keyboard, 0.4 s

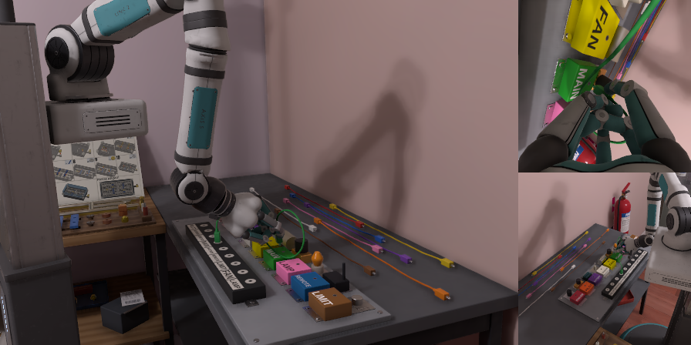R 25 357 1065, 71 59 40, 70 -66 -28, 13, tips 0 11 130, 14 -7 146, -13 -18 87, -8 6 144, 13 8 112. Base. Camera 445, -1 19 98, 100 4 0

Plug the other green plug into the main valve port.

> d1 f2 k1 j1
